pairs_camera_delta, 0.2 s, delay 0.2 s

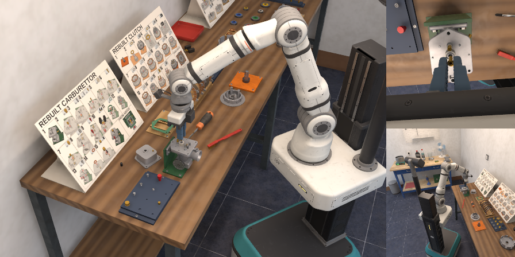R -41 21 1664, 0 75 66, 42 -60 69, 8. Base. Camera 2119, 0 -75 -66

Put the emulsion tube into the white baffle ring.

position x=+1 y=+5 z=+3 grip=-3 | base forward=+0 left=+0 turn_left=+0.0
